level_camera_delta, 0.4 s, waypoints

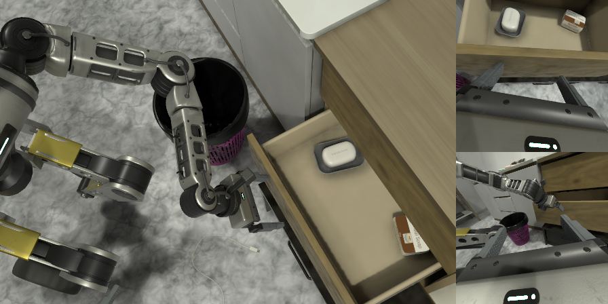R -301 889 70, 47 11 87, 88 1 -48, 110. L -47 1017 309, 67 72 18, 26 0 -96, 110. Camera 1141, -13 91 39, 99 14 0

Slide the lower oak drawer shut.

R500500500 L574500538500501499501
